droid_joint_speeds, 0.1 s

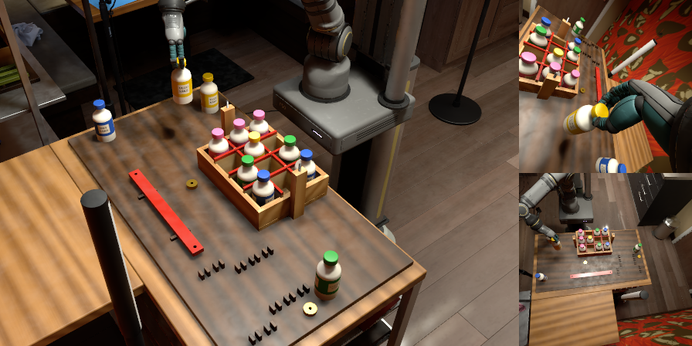R joints -25 24 -66 89 59 88 -101, 471 -86 258, 1 0 -100, 58 82 0, 20, tips 13 23 104, 21 56 106, 5 55 105. Torso joints 523. Base. Camera 992 979 977, -43 -59 -68, -81 58 0

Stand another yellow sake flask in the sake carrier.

[-0.93, -0.85, -0.01, 0.18, -0.77, -0.15, 0.40, 0.93, 0.000, 0.000, 0.000, 0.000, 0.000, 0.000, 0.000, 0.000, 0.000, 0.000, 0.000, 0.000, 0.00]
